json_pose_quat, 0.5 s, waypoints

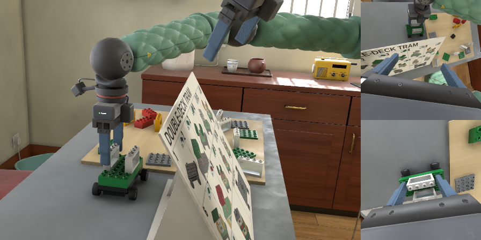R 987 146 82, 0 0 -100, -33 -94 0, 74. L 789 306 349, 26 -43 -87, -67 -73 16, 110. Base. Camera 997 1031 440, -17 -94 -30, -99 16 5
{"right": {"position": [0.987, 0.146, 0.082], "rotation": [0.000, -0.986, 0.168, 0.001], "gripper": 0.074}, "left": {"position": [0.789, 0.306, 0.349], "rotation": [0.161, 0.908, -0.331, 0.201], "gripper": 0.110}, "base": [0.000, 0.000, 0.000]}

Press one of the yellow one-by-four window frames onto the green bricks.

{"right": {"position": [0.986, 0.137, 0.118], "rotation": [-0.001, -0.987, 0.164, 0.002]}}
